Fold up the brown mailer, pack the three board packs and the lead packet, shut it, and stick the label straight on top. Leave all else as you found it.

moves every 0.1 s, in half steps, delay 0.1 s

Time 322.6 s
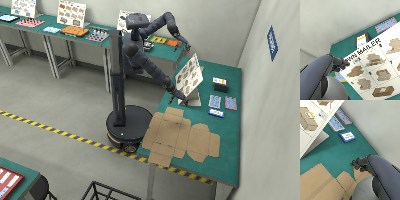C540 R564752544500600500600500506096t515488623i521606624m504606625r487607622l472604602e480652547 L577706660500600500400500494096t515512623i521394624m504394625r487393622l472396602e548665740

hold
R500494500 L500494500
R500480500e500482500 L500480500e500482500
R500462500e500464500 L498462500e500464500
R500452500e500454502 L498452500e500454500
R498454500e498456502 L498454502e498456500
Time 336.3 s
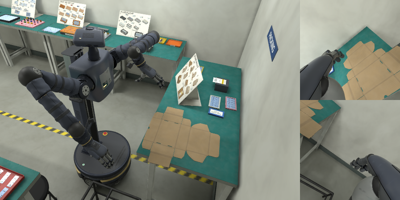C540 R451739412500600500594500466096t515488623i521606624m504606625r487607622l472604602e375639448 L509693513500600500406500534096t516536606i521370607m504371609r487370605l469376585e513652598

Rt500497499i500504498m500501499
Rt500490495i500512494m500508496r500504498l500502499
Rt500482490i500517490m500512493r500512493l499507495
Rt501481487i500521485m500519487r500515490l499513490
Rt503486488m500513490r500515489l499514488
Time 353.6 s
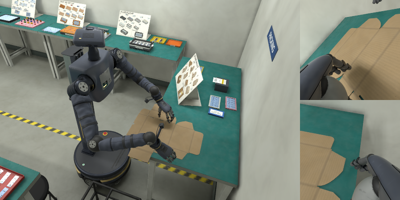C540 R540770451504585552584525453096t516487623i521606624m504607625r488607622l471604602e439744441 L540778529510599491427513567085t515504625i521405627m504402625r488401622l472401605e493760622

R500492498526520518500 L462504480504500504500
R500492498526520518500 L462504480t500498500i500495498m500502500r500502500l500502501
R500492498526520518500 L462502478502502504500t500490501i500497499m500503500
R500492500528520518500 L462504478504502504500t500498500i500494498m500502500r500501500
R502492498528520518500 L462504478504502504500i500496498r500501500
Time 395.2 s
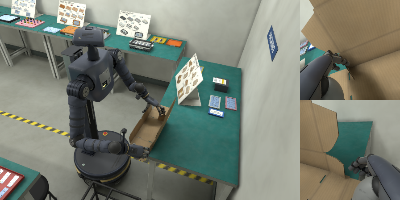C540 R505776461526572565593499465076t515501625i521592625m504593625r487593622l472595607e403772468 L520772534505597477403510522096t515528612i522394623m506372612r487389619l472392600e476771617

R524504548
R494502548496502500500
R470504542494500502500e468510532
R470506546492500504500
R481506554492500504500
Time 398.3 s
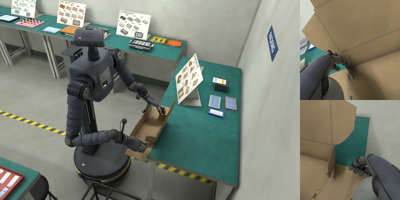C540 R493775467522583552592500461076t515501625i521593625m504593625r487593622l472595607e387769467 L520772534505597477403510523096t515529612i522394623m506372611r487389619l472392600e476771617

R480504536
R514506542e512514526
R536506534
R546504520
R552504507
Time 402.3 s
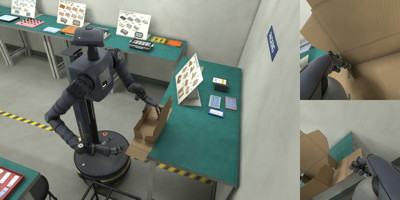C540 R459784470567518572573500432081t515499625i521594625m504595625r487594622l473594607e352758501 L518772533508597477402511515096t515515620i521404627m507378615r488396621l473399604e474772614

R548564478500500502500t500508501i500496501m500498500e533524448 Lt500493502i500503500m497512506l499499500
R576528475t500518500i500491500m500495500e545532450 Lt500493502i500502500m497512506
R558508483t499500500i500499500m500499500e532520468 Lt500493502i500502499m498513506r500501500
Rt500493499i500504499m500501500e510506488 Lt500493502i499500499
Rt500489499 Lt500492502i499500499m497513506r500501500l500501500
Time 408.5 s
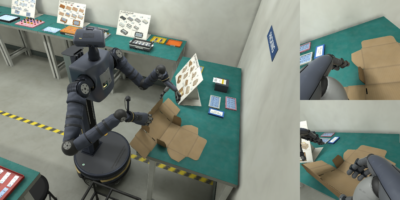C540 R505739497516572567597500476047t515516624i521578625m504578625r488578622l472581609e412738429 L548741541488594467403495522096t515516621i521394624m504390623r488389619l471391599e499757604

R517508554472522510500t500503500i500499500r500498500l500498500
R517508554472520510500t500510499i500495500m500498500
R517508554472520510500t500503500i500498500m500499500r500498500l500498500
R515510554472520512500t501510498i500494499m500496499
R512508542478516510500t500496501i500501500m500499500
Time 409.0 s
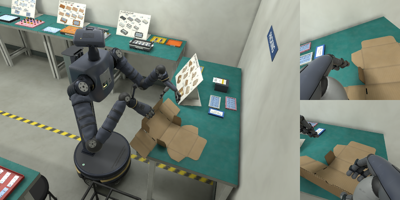C540 R509742510520587545591500459038t515522624i521574625m504576625r488576622l472578609e435743439 L547741541488594467403495522096t515516621i521394624m504390623r488389619l471391599e499757604

R506502520
R500500504
R498500498500500500500 L498500498
hold
hold
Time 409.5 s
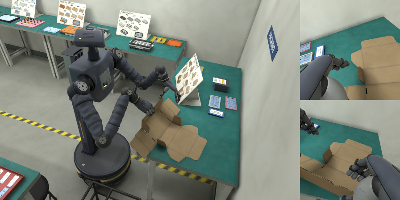C540 R510743513520591538589500454041t515519625i521575625m504575625r488576622l472578609e447742446 L547742541488594467403495522096t515516621i521394624m504390623r488389619l471391599e499757604

hold
R500514502494498504500t500504500i500496500m500497500r500496500l500496500
R500528502490498506500t500506499i500498500m500499500r500494500l500494500
R502538502492500504500t501517497i500492499m500496499l500494500
R502544502t500504500i500494500m500494500r500494500l500494500
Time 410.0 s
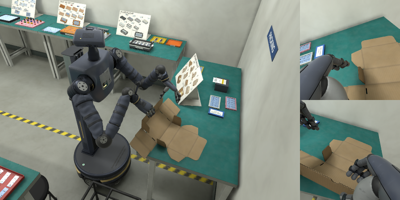C540 R511748514517593533589500455031t515526624i521571625m504573625r488570622l472572609e447743447 L547742541488594467403495522096t515516621i521394624m504390623r488389619l471391599e499757605

R500546500t500501501m500491501r500494500l500495500
R498542500t499499502i500494501r500494500l500495500
R498530500t500503500i500496500m500495500r500494500l500495500
R500518500t500505500i500495500m500495500r500495500l500495500
Rt500503499m500499499
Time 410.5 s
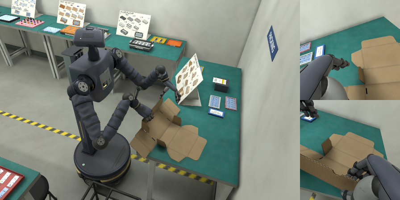C540 R511757514517593533589500455017t515531624i521563625m504562626r488561622l472564609e442747446 L547742541488594467403495522096t515516621i521394624m504390623r488389619l471391599e499757605

R500502500t501512496i500493498m500497498
Rt500503500i500496500m500497500r500498500l500498500
Rt500503499i500498499m500499500l500498500
Rt501511496i500494498m500497499
Rt500500501i500499500m500499500
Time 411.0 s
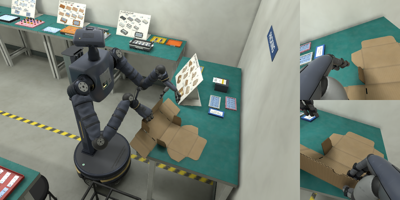C540 R511758514517593533589500455003t516540622i521556624m504559624r488558622l472561609e442748446 L547742541488594467403495522096t515516621i521394624m504390623r488389619l471391599e499757605

Rt501509497i499494498m500497499r500496500l500496500
Rt502520491i499488495m500494498l500495500
Rt503525487i499486494m500493497
Rt503524487i499484493m500494497r500498499l500498500
Rt503524488i499483493r500498499l500499500
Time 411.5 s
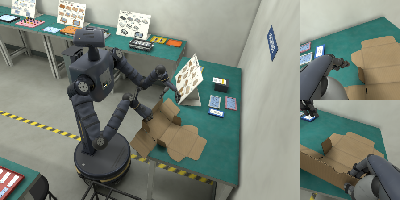C540 R511758514517593533589500455000t516543621i520556624m504555623r488555622l472556609e442748446 L547742541488594467403495522096t515516621i521394624m504390623r488389619l471391599e499757605

Rm501493497r501494498l500499500
Ri501482493r501495498l500498500
Rt504525487i502481492
hold
hold
R486520502500496500500e484502492
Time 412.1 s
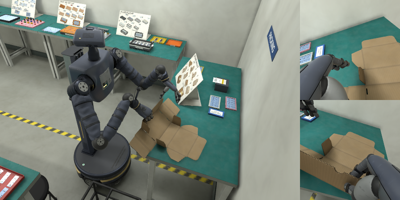C540 R511758514517593533589500455000t515543622i518555625m505555624r488553622l472554609e442748446 L547742541488594467403495522096t515516621i521394624m504390623r488389619l471391599e499757605

R474542506500494500500e466508488
R470552504500492500500
R474550500500490500500
R476548496500488502500
R478546492500486502500
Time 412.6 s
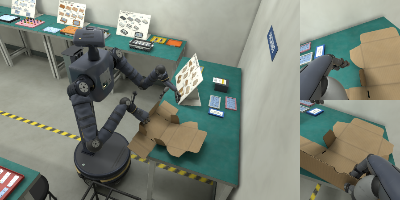C540 R504769514515593534592500462000t515543622i518555625m505555623r488553621l473554609e430750442 L547742541488594467403495522096t515516621i521394624m504390623r488389619l471391599e499757605

R478538488500484500500
R480528486500482500500t503526487i502481491r500498499
R488516492
hold
R500500500
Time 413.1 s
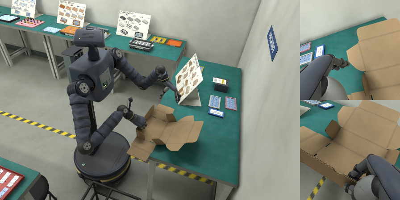C540 R500777512510593536596500473000t515542622i519555625m505554623r488553621l473554609e422748438 L547742541488594467403495522096t515516621i521394624m504390623r488389619l471391599e499757605

hold
R500500500500498500500 L496502498502500500500t500503498i500493496m500497499r500498498l500498499
R496500498500492500500 L472520490512496498500t500504497i500491495m500496498r500497498l500497498
R492500498500486500500 L450542481520492496500t500503498i500493496m500498498l501499499
R492500498500486500500t503527486m499494498r500499500 L456556476518492496500t500503498i501490495m500497498r500497498l501498498e482516502
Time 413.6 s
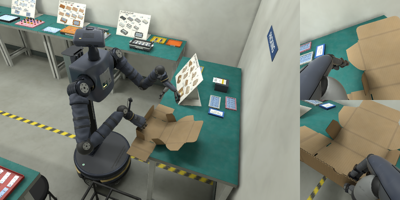C540 R499777512509593536597500477000t516542622i519555625m505554623r488552621l473554609e421746436 L544745540489596472402495520096t515519619i521391623m504387621r488387618l471389597e497759604

R494500498500490500500 L476564474514494498500m500498499r500498499l500498498e492508516
L502572474508496502500e490508518
R500500502m501496498r500497499 L518574476e484512510
L514546484
L504514494
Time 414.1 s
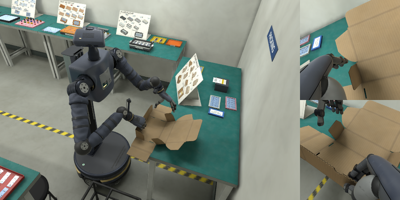C540 R498777511507593536598500482000t516542622i519555625m504554624r488551621l473554609e420745435 L541763534490598481401493515096t515521617i521385620m504385620r487384617l473390598e494761606

L500500500
hold
hold
Ll499496497
L504506494500502500500
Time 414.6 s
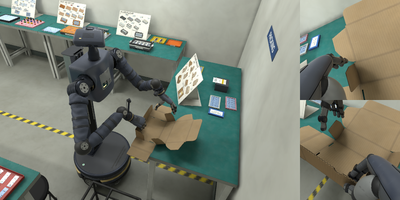C540 R498777511507593536598500482000t516542622i519555625m504554624r487551621l473554609e420745435 L542763533491598480401493515096t515521617i521385620m504385620r487384617l472389598e494761606

L508520484500506500500l499498498
Rt502527486i501480491 L506522482500508500500
L496516492500506500500
L486506502
L480498508
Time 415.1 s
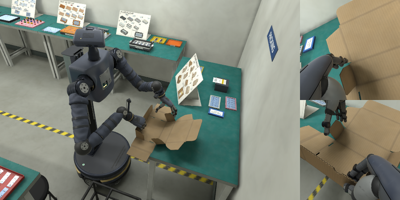C540 R498777511507593536598500482000t516542622i520555625m504554624r487551621l473554609e420745435 L541767531489598481402493520096t515521617i521385620m504385620r487384617l472390598e493762606

Rt501527486i499481491 L482494506l499497497
hold
Ri498482491
Rt498528485i496485493
hold
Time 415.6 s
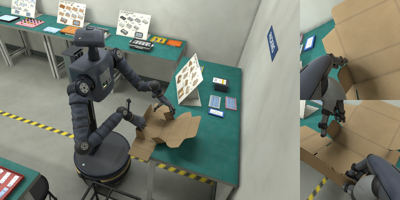C540 R498777511507593536598500482000t518542623i523554625m504553623r488551621l473554609e420745435 L539767531490598481402493520096t515521617i521385620m504384620r487384617l472390598e492763607

hold
Ri499481491
R498502498500504502500 L502500502i500497498
R498502500500510502500t500527486i500480490 L504500502500498500500
R498500502500516500500i502478489r501497499 L506502502500496500500
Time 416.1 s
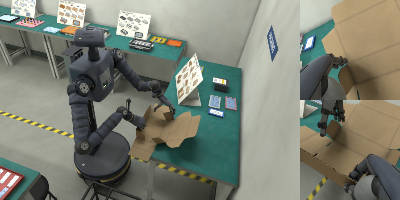C540 R498777511507593536598500480000t515542622i517555624m504554624r487552621l473554609e421745435 L539767532490598481402493520096t515521617i521385620m504384620r487384617l472390598e492763607

R498500502500518500500i501480490 L508502502500496500500
R498500502500514500500i498483492 L506500502
L502500502500498500500i500496497
R500500500
hold
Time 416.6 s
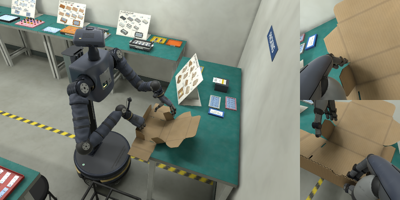C540 R498777512511593535595500470000t515542623i520554624m504554624r488553622l473554609e421749438 L541767532490598481402493517096t515521617i521386620m504384620r487384617l472390598e492763607

hold
Rr501494497 L494502502
L488504504
L484502506
L484498506
L490496504
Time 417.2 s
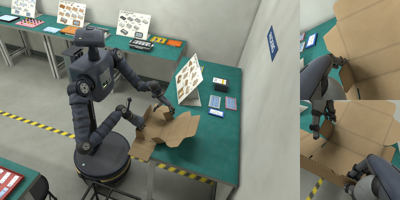C540 R498777512511593535595500470000t515542623i520554624m504554624r488553622l473554609e421749438 L538767533490598481402494517096t515521617i521386620m504384620r487384617l472389598e491764608

hold
L498500500
hold
Lm500502500
hold
L504500498
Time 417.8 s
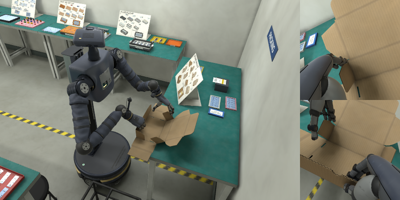C540 R498777512511593535595500470000t515542623i520554624m504554624r488553622l473554609e421749438 L537767533490598481402493517096t515521617i521386620m504384620r487384617l472389598e491764608

L512500496m500501501
L512500494
L506500494
L498502496
L492502500m500499499
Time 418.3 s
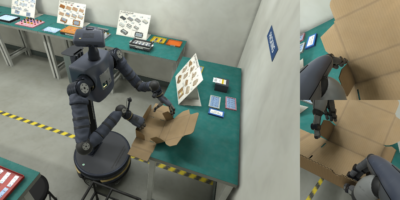C540 R498777512511593535595500470000t515542623i520554624m504554624r488553622l473554609e421749438 L539767532490598481402493517096t515521617i521385620m504385621r487384617l472389598e491763607

L486500504
L484496506
L488496506500502500500
Lm500501501
L498500500m500502501
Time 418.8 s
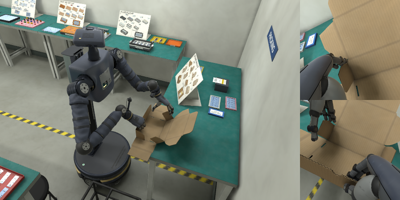C540 R498777512511593535595500470000t515542623i520554624m504554624r488553622l473554609e421749438 L536767533490598481402494518096t515521617i521385620m504383619r487384617l472389597e490764608

hold
hold
hold
L486498502m500503501
Rm500496499r500495498 L472494506
L464496506
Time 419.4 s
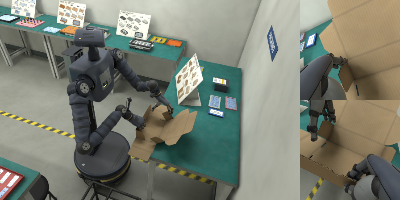C540 R498777512511593535595500470000t515542623i520554624m504554624r488553622l473554609e421749438 L534766533490598481402494518096t515521617i521385620m504383620r487384617l472389597e489765608

L464500506
L466504504
L466508504m500504501l500499499
L468510506m499505502
L472512504
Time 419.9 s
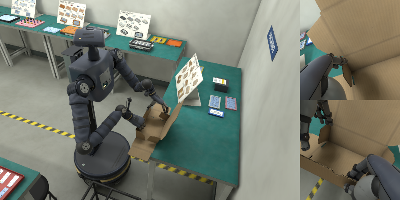C540 R498777512511593535595500470000t515542623i520554624m504555625r487553622l473554609e421749438 L525766535491598480402495518096t515521617i521385620m504383619r487384617l472389598e485767610

L484512502
Lm500505502
hold
L500506500m500503502
hold
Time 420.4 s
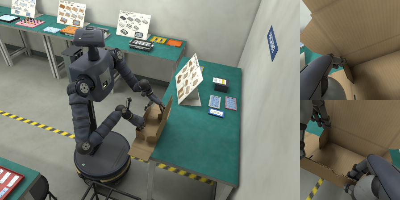C540 R498777512511593535595500470000t515542623i520554625m504555625r487553622l473554609e421749438 L522767535492598480402495518096t515521617i521385620m504387620r487384617l472390598e484768611

Lm499501501
L500508500
L502512502498506500500m499500500
L502516506498510496500m499499500
Rt502527486r501494497 L500518506496508494500
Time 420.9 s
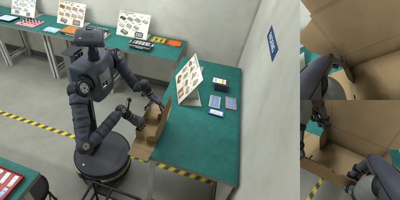C540 R498777512511593535595500470000t515542623i520554625m504555625r487554622l473554609e421749438 L522767535493598480402497521096t515521617i521385620m504387620r487384617l472389598e483768613

L500520502494502492500m499498501e486504532
L500522502494500490500
L502524502496500490500m499499501
L502520500t502500500
Lm498504502
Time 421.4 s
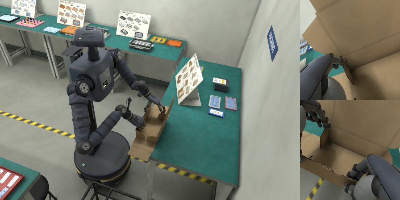C540 R498777512511593535595500470000t515542623i520554625m504555625r487553622l473554609e421749438 L522770536505597475403511522096t515521617i521385620m505380619r487384617l472389598e479769620

Lt503500501
Lm498507503
Rt501521490i500487494m500497498r501496498 Lm498508503
Rt500507497i500495498m500499499r500499499 Lt500499500m498509503
Rt500499500i499501500m500501500r500501500l500501500 Lt499498500m498510504
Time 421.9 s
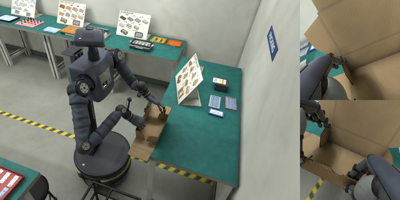C540 R498777512511593535595500470000t516541623i522554625m504555624r487554621l473554609e421749438 L522770536506597474403511522096t518523618i521385620m504380619r487384617l472389597e479769620

Rt500498500i499502500m500502500r500502500l500503500 L500514500502498506500t498498500m498511504
R500500500t499500500i499500500m500501500r500501500l500501500 L498514498502496506500t499499500
Rt500499500i500501500m500502500r500501500l500502500 L498514496502494508500t500499500i500497498m498510503
R500500500t500495500i500504500m500504500r500505500l500505500 L498514496502492508500
R498502500t500491501i501509500m500508501r500509500l498511500 L498514496502490506500
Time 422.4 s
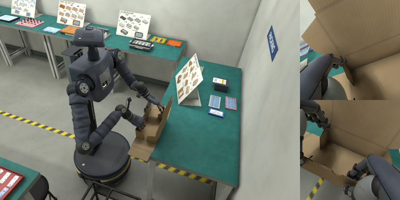C540 R497777512511593535595500470003t515539623i520557625m504557624r487556622l473556609e421749438 L521770535507596475403512519096t516521618i521385620m504388620r487384617l472389597e478770619

Rt500491501i501507500r500509500l499510500 L498514496500492506500t501500500m499502502
R500500500r501505500l500507500 L498512496
Re502494496 L500512498502498508500t502501500m499501501
hold
Lt503501500m499501501
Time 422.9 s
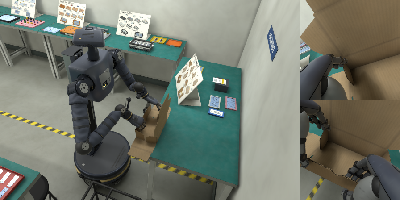C540 R497777512511593535595500470020t515529624i521565625m504565625r487565622l472568609e421748438 L520770535508596475402511514096t517521618i521386620m504387621r487384617l472389597e477771617

R502502500
Lt501500500
R504502500 Lm499500501
hold
hold
R502502500t500499501 Lm499500501
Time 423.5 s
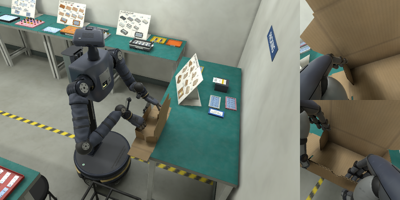C540 R497777512511593535595500470021t515529624i521565625m504565625r488566622l472568609e421748438 L520770535507596475402511514096t519522618i521386620m504386620r487384617l472389597e477771617

hold
Ri500501500 Lm499500501
Lm499500502
hold
Lm498501502
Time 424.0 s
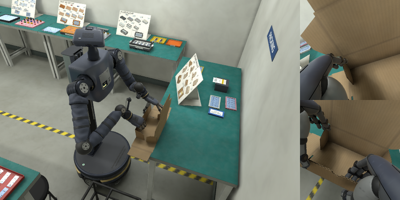C540 R497777512511593535595500470022t515528625i521565625m504565625r488566622l472568609e421748438 L520770535507596475402511514096t518522618i521386620m504384620r487384617l472389597e477771617

Lm498503502
Lm498504502
L504512500502500506500m498505502
Re488522516 Lm498506502
Re474546536
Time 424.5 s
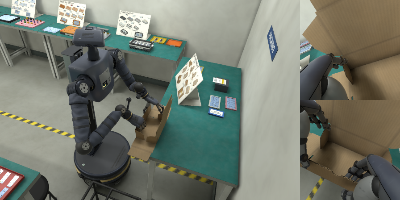C540 R497777512511593535595500470022t515528625i521566625m504565625r488566622l472568609e421748438 L520770535508596475402512514096t518522618i521386620m505382620r487384617l472389597e477771617

Re466556548 Lm498506502
Re465556556 L504512500
Re467556564 Lt501501500m498506502
Re467554570
Re469552576
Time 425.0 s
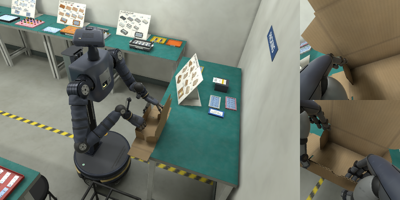C540 R497777512511593535595500470022t515528625i521566625m504565625r488566622l472568609e411765455 L520770535508596475402511514096t519522617i521386620m504385620r487384617l472389597e477771617

Re473548582 Lt499499501
Re475542588 Lm498503502
Re483528568
R502502498 Lm499501501
Lt499498500
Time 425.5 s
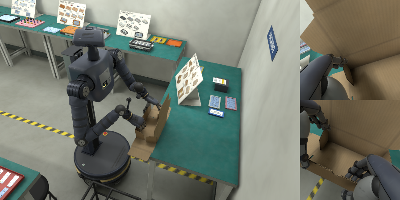C540 R497777512511593535595500470022t515528625i521566625m504565625r488566622l472568609e405774472 L520770535507596475402511514096t518523618i521386620m503387620r487384617l472389597e477771617

Lm499501501
Lm500500501
R502498500t500498500i500502501m500502500r500502500l500502500 Lt499499500
R502464498
R500424494502500500500i500501500m500502500r500502500 Lm499500501
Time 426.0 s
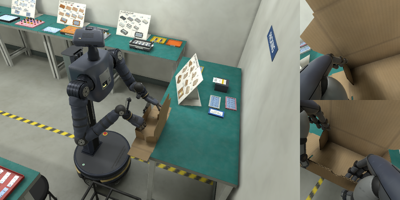C540 R497776512511593535595500470024t515527625i521567626m504566625r488567622l472569609e407774472 L520770535507597475402511514096t517521618i521386620m504385620r487384617l472389597e477771617

R492430476512496498500t500497500i500503500m500504500r500504500l500503500
R480466458522488496500t500499500i500501500m500501500r500501500l500501500
R473488446530484494500t500495500i500505500m500505500r500505500l500505500 Lm499501502
R471494442534484494500t500499500i500501500m500501500r500501500l500501500e416482467
R473496440534486494500t500494500i500506500m500506500r500506500l500506500
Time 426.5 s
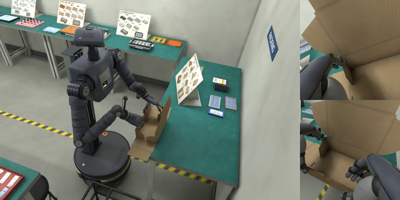C540 R493764504511587549597501477030t515524625i521570626m504569625r488570622l472572609e403771465 L520770535508596475402511514096t517521618i521385620m504383620r487384617l472389597e477771617

R473498444532486494500t500499500i500501500m500501500r500501500l500501500 Lt501500500m499504502
R469502446532488492500t500493500i500507500m500507500r500507500l500507500 Lm498505502
R465508446534494492500t500499500i499500500m500501500r500501500l500501500 Lt501501500
R459520448534504492500t500491500i500508500m500508500r500508500l500507500e430496535 Lm498505502
R452532452534512492500t500499500i500501500m500501500r500501500l500501500e425502557 Lm498506502
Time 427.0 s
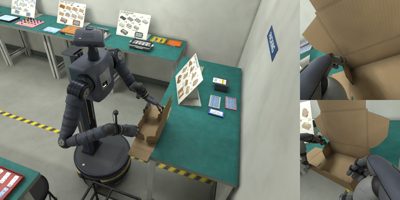C540 R483763488510564576599499488043t515518625i521576626m504576626r488577622l472579609e379765464 L520770535508596475402512514096t517522618i521385620m504383620r487384617l472389597e477771617

R448538453532516492500t500492500i500508500m500508500r500508500l500508500e431500567
R446538453532516492500t500499500i500501500m500501500r500501500l500502500
R446538453532516494500t500491500i500508500m500508500r500508500l500508499 Lm498505503
R448538453532518494500t500498500i500501500m500501500r500501500l500501500
R456544460528520494500t500491499i500509499m500509499r500509500l500507499 Lt501499501
